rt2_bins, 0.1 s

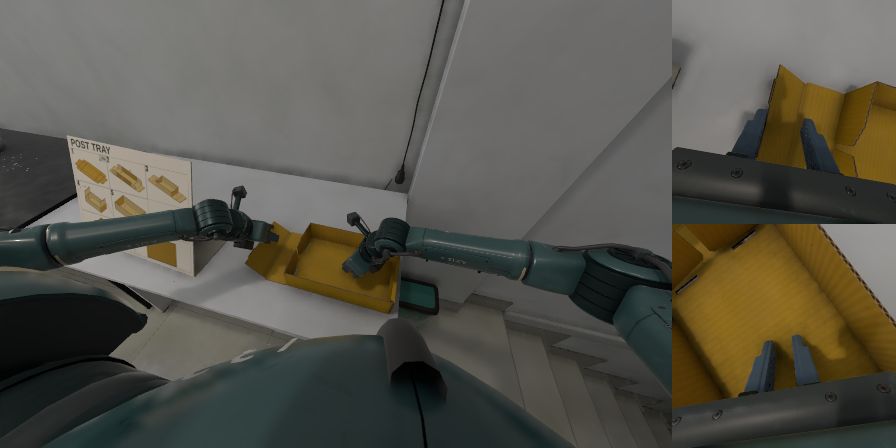R 448 67 18, 20 40 -89, 90 -43 1, 20. L 455 309 57, 54 -7 -84, -1 -100 8, 41. Base. Camera 104 20 535, 67 17 -72, 25 -97 0

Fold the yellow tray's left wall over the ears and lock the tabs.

0 128 128 128 128 128 128 208 128 129 128 134 128 127 162 128 128 128
